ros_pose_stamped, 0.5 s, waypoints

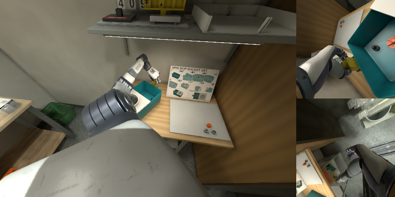R 304 -328 214, 33 86 -40, 19 -47 -86, 96, tips 15 -12 123, 21 106 124, 4 106 125, -13 107 122, -28 104 102. L 469 657 181, 33 16 -93, -34 94 4, 35, tips 14 -21 124, 24 -71 125, 6 -71 125, -10 -43 56, -22 -42 51. Base. Head 62 49. Camera 86 69 752, 31 58 -76, 88 -47 0
right_pose: {position: {x: 0.3041, y: -0.3277, z: 0.2140}, orientation: {x: -0.836, y: 0.004, z: -0.194, w: 0.513}}
right_gripper: {position: 0.0960}
right_thumb: {thumb_x: 0.0150, thumb_y: -0.0119, thumb_z: 0.1231}
right_index: {index_x: 0.0211, index_y: 0.1056, index_z: 0.1242}
right_middle: {middle_x: 0.0040, middle_y: 0.1062, middle_z: 0.1253}
right_ring: {ring_x: -0.0125, ring_y: 0.1067, ring_z: 0.1216}
right_little: {little_x: -0.0281, little_y: 0.1044, little_z: 0.1022}
left_pose: {position: {x: 0.4693, y: 0.6567, z: 0.1810}, orientation: {x: -0.165, y: 0.969, z: 0.050, w: 0.178}}
left_gripper: {position: 0.0347}
left_thumb: {thumb_x: 0.0143, thumb_y: -0.0213, thumb_z: 0.1243}
left_index: {index_x: 0.0239, index_y: -0.0707, index_z: 0.1252}
left_middle: {middle_x: 0.0060, middle_y: -0.0711, middle_z: 0.1252}
left_ring: {ring_x: -0.0105, ring_y: -0.0426, ring_z: 0.0559}
left_little: {little_x: -0.0220, little_y: -0.0418, little_z: 0.0509}
base: {forward: 0.0000, left: 0.0000, turn_left: 0.000}
head: {pan: 1.082, tilt: 0.857}

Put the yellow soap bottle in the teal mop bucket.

right_pose: {position: {x: 0.3042, y: -0.3277, z: 0.2139}, orientation: {x: -0.837, y: 0.004, z: -0.194, w: 0.513}}
left_pose: {position: {x: 0.4657, y: 0.6588, z: 0.1696}, orientation: {x: -0.167, y: 0.966, z: 0.041, w: 0.191}}
left_gripper: {position: 0.0196}
left_thumb: {thumb_x: 0.0149, thumb_y: -0.0422, thumb_z: 0.1193}
left_index: {index_x: 0.0227, index_y: -0.0604, index_z: 0.1225}
left_middle: {middle_x: 0.0061, middle_y: -0.0604, middle_z: 0.1214}
left_ring: {ring_x: -0.0107, ring_y: -0.0428, ring_z: 0.0556}
left_little: {little_x: -0.0213, little_y: -0.0409, little_z: 0.0515}
base: {forward: 0.0000, left: 0.0001, turn_left: 0.000}
head: {pan: 1.081, tilt: 0.857}
